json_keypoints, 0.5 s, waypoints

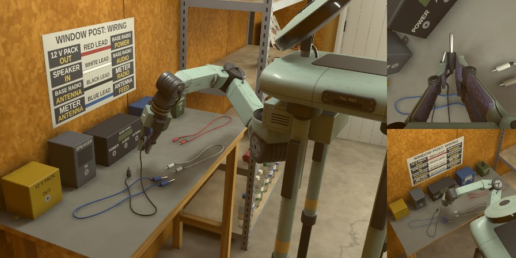R 610 177 951, 39 8 -92, -53 -79 -30, 13. Base. Camera -191 1105 1531, 50 -77 -39, -83 -55 3
{"arm": {"points": [563.2, 167.1, 1060.9, 618.6, 190.6, 955.8, 600.7, 164.1, 945.8]}, "base": [0.0, 0.0, 0.000]}

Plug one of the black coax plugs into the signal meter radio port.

{"arm": {"points": [562.8, 25.5, 1061.2, 649.0, 39.6, 978.4, 646.2, 20.2, 974.6]}, "base": [-0.1, -0.2, 0.000]}
